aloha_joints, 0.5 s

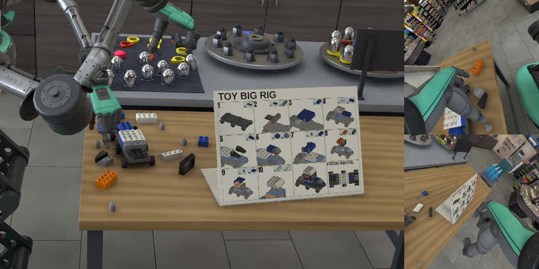R joints 79 39 -42 108 63 -101 35, 500 -131 416, 0 0 -100, 96 29 0, 36, tips 15 12 112, 15 82 114, 6 43 74, -10 40 66, -21 39 59. L joints 83 64 -111 128 64 -33 3, 331 95 82, -1 0 -100, -38 93 1, 71, tips 15 12 123, 15 -106 123, 6 -43 74, -10 -40 66, -21 -39 60. Torso joints 302. Base. Camera 344 -1588 969, 14 88 -46, 99 -12 8
[1.446, 1.116, -1.939, 2.242, 1.117, -0.576, 0.061, 0.74, 0.015, 0.012, 0.123, 0.015, -0.106, 0.123, 0.006, -0.043, 0.074, -0.010, -0.040, 0.066, -0.021, -0.039, 0.060, 1.373, 0.682, -0.734, 1.887, 1.101, -1.763, 0.612, 0.38, 0.015, 0.012, 0.112, 0.015, 0.082, 0.114, 0.006, 0.043, 0.074, -0.010, 0.040, 0.066, -0.021, 0.039, 0.059, 0.302, 0.000, 0.000, 0.000]

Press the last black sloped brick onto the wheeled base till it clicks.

[1.461, 1.177, -1.989, 2.235, 1.313, -0.450, -0.322, 0.46, 0.015, -0.005, 0.124, 0.015, -0.086, 0.126, 0.006, -0.043, 0.074, -0.010, -0.040, 0.065, -0.021, -0.039, 0.060, 1.373, 0.682, -0.735, 1.887, 1.101, -1.763, 0.612, 0.38, 0.015, 0.011, 0.112, 0.015, 0.082, 0.113, 0.006, 0.043, 0.074, -0.010, 0.041, 0.066, -0.021, 0.039, 0.059, 0.302, 0.000, 0.000, 0.000]
